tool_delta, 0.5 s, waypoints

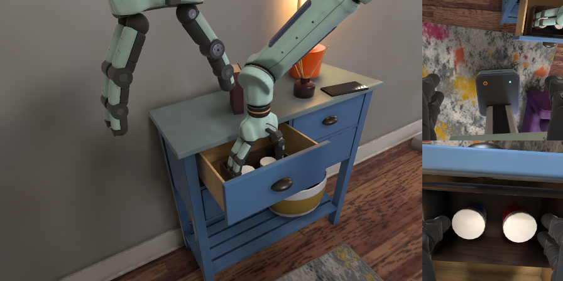R 97 508 624, 1 100 2, -90 2 -44, 139, tips 0 -78 178, 15 84 178, -15 84 178. L -66 152 353, 0 100 0, 83 0 55, 152, tips 0 92 177, 15 -91 178, -15 -91 178. Camera 1256, -5 55 83, 100 9 0

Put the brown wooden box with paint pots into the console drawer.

R501500510500500500513t500471488i500524489m500525488 L499500500
